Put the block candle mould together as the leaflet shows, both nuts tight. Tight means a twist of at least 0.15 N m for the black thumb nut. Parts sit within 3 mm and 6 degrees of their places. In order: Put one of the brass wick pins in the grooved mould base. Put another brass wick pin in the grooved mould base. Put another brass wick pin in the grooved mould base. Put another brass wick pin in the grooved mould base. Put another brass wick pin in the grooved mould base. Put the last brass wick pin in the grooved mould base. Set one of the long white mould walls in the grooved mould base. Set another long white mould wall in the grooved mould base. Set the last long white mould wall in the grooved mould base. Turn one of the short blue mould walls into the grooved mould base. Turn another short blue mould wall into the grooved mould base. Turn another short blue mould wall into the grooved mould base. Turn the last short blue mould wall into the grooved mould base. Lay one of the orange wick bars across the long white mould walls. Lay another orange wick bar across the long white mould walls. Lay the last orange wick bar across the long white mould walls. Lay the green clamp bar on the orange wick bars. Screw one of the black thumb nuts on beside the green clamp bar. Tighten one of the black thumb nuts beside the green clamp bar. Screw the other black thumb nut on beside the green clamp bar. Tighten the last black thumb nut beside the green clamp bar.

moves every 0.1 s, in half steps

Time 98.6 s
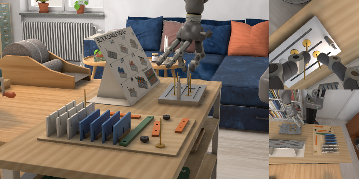C515 R553583653492600495416490446013t500481676i530624657m500517678r470625657e618453610

R471500398500502500500
R473500399500504500500
R473498399
R472498401498502499500
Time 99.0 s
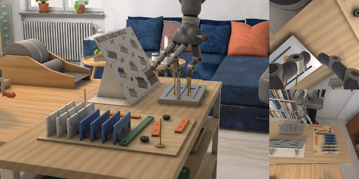C515 R547583634492600496415491448013t500481676i530624657m500517678r470625657e618450599

R473498399498504499500
R472498401
R473498399499502502500
R472498401499502502500
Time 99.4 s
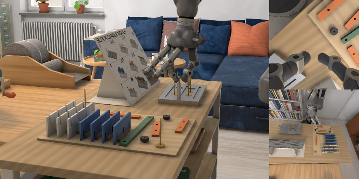C515 R540582608492600496414491450013t500481676i530624657m500517678r470625657e618449592

R473498399497504501500
R473498399
R472498401499502502500
R470498400500504500500
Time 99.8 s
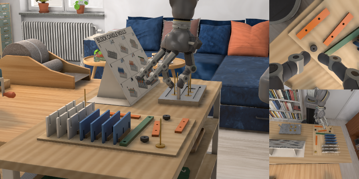C515 R534582586492600496412491453013t500481676i530624657m500517678r470625657e616449589

R471498398
R470498400497502501500
R473498399499504502500
R474498400
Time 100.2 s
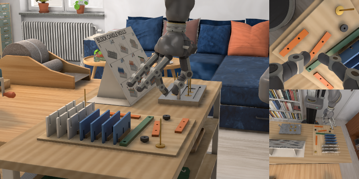C515 R529582566492600496411491455013t500481676i530624657m500517678r470625657e608450588

R473498399497502501500
R470498400497504501500e450518494
R472502403e447520493
R475512412499502502500
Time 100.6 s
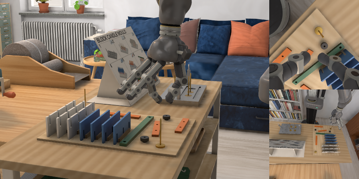C515 R522582541492600496410491457013t500481676i530624657m500517678r470625657e597454586

R482524434
R490534465
R497530489
R500518500
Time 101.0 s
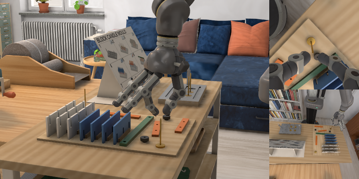C515 R520588534492600496410491458013t500481676i530624657m500517678r470625657e588458583

hold
hold
hold
R500500500
hold
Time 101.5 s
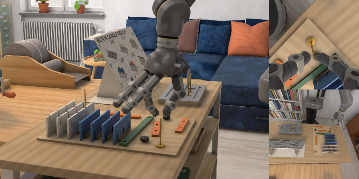C515 R520589534491600496410490458013t500481676i530624657m500517678r470625657e588458583

R500506500
R499518502500502500500
R499528502
R500530500
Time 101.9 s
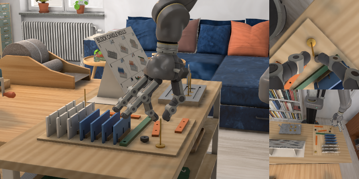C515 R519592535491600496409490459013t500481676i530624657m500517678r470625657e586460583

R500524500
R502516501
R502508501
hold
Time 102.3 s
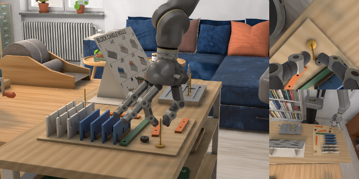C515 R519596534491600496410490458013t500481676i530624657m500517678r470625657e584461582

R500500500
hold
hold
Rt500505500m500495500
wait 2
Rt500505500m500495500
Rt500505500m500495500
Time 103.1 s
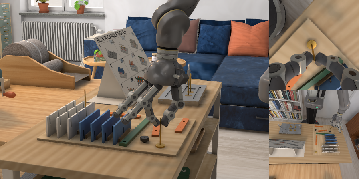C515 R519596534491600496410490458002t500486676i530624657m500512678r470625657e584461582

Rt500505500m500495500
R502488501t500502499m500496498
R502470504t500506497i500497502m500489495r500495505
R509454521t500510495i500493506m500483491r500493506
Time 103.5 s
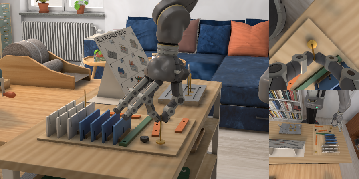C515 R520592535491600496410490458000t500487676i530622659m500510678r470623659e586460583

R521446549t500511495i500493506m500483492r500493506
R532450573t500511495i500492506m500482492r500492506
R539466589i500492506m500483492r500492506
R541478593i500492506r500492506
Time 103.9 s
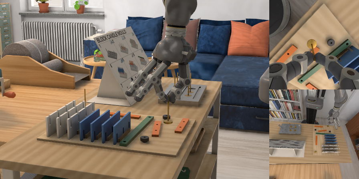C515 R527583552490599496410490458000t500488676i530613666m500510678r470613666e602452586

R540482595i500492505r500492505
R539482596i500492505r500492505
R539482596
R537482597i500493504r500493504
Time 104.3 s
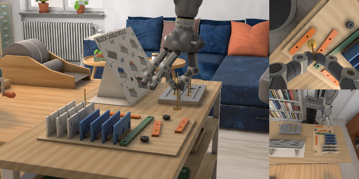C515 R536579574490599495410489458000t500488676i530605672m500510678r470605672e618448584

R537480597
R537482597
R536482599i500497501r500496502
R534482598
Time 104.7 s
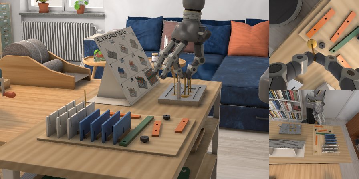C515 R544574595490599495410489458000t500488676i530599675m500510678r470599675e627447580

R531480599i500498501
R531480599i500496501r500498501
R530482600
R527482601501502498500
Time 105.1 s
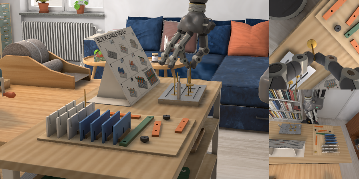C515 R550571615490599495410489458000t500488676i530595676m500510678r470597676e630447580

R525482602
R523482601
R523482601
R519482603
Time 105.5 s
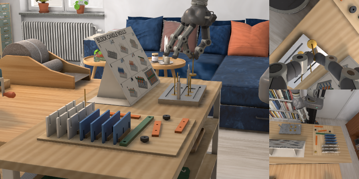C515 R556566637491599495409490459000t500488675i530594676m500510678r470597676e627447586

R515482603502500501500
R515486603
R515492603
R513502602
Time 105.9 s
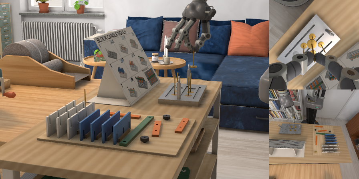C515 R559564663490599495409489459000t500488675i530594676m500510678r470597676e623449597

R513514602
R513534595e482524575
R510556584
R509574565502502501500
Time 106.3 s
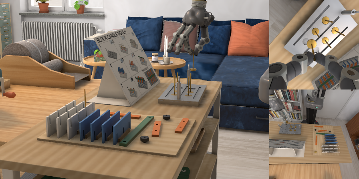C515 R562571681491599495409489459000t500488675i530594676m500510678r470597676e618454614

R506588542
R503582523
R499564509
R500540500
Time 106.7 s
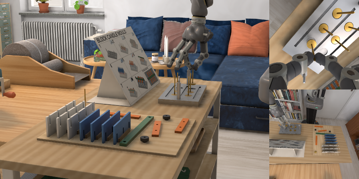C515 R563589688491599495409489460000t500488675i530594676m500510678r470597676e614460626

R500520496
R499506497
hold
hold
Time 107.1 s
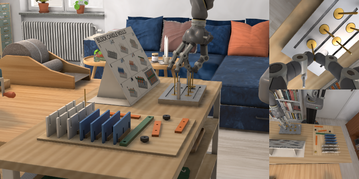C515 R563591688490599496409489460000t500488675i530594676m500510678r470597676e613461627

R500504500503500499500
R500508500
R500510500503500499500
R500512500
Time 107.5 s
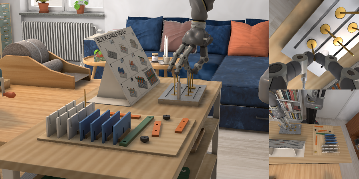C515 R563593688491600498409491460000t500488675i530594676m500510678r470597676e613461627

R500512500
R500510500
hold
hold
hold
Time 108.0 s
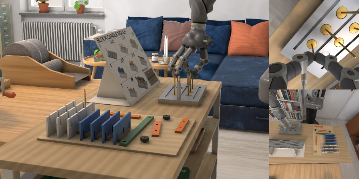C515 R563594688491600498409491460000t500488675i530594676m500510678r470597676e612462627

Rt500508497m500487495
Rt500503499m500496498
Rt500499500m500501500
Rt500498500m500502500
Rt500496500m500503500
Rt500496500m500504500
Rt500494500i500514493m500505500r500513492
Rt500496500i500520489r500520488
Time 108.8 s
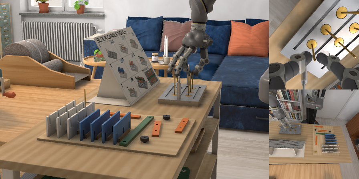C515 R563594688491600498409491460009t500483676i530597675m500515678r470599675e612462627

Rm500502500r500520487
Ri500517488r500515489
R500496500
R500478500i500509493r500505496
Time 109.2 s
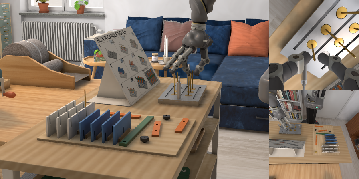C515 R563594688491600498409491460013t500481676i530619661m500517678r470618663e612462627

R498456496i500505496r500505496
R484440484r500505496
R465436468r500504496
R444454449498502499500r500503497
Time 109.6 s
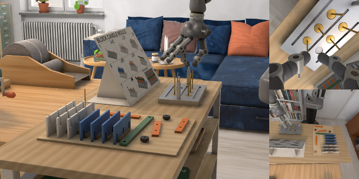C515 R559582684491600498409491460013t500481676i530624657m500517678r470622659e614458620

R428474436498504499500
R421486432500504500500
R422490430500504500500
R421490432
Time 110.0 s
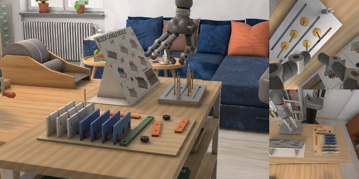C515 R544578672491600498408491462013t500481676i530624657m500517678r470624657e609456614

R419490435499504502500
R418492434497504501500
R418490434
R415490440500504500500
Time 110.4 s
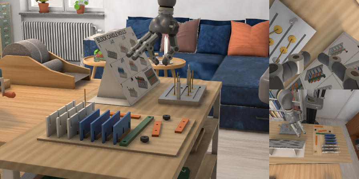C515 R526576657491600497407491465013t500481676i530624657m500517678r470624657e603457611

R415492442
R413492443499504502500
R413490443499504502500
R411490447
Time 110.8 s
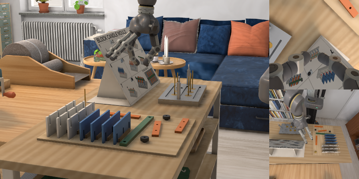C515 R507574644491600497406491468013t500481676i530624657m500517678r470624657e593461610

R410490448499502502500
R409492455499504502500
R408492456500504500500
R405492457500504500500
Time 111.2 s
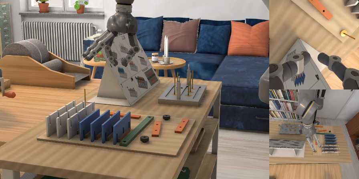C515 R484572632492600497405491471013t500481676i530624657m500517678r470624657e579469608

R404498459499504502500
R405510461501504503500
R410524464
R424548468499502502500
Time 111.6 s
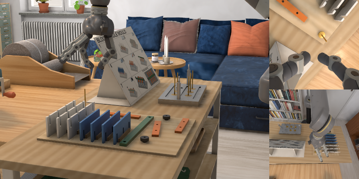C515 R463574623492600498404491473013t500481676i530624657m500517678r470624657e564482606

R444568477499502502500
R469564489
R489550496
R500528500
